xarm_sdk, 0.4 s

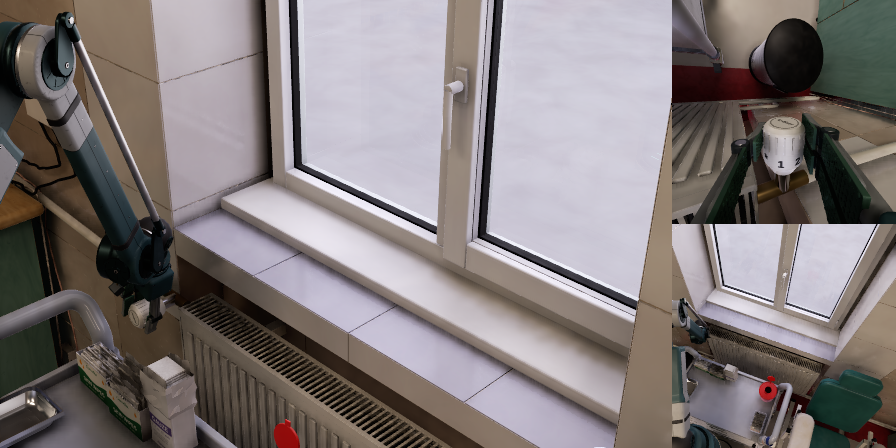R 774 494 808, 7 40 -91, -1 92 40, 59. Camera -235 -1253 2148, 60 64 -49, 72 -69 -1
arm.set_servo_cartesian([773.9, 493.7, 807.9, 156.2, 3.9, 178.8])
arm.set_gripper_position(305)

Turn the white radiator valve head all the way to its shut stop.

arm.set_servo_cartesian([774.5, 496.3, 807.0, 142.2, 3.3, 177.4])
arm.set_gripper_position(256)
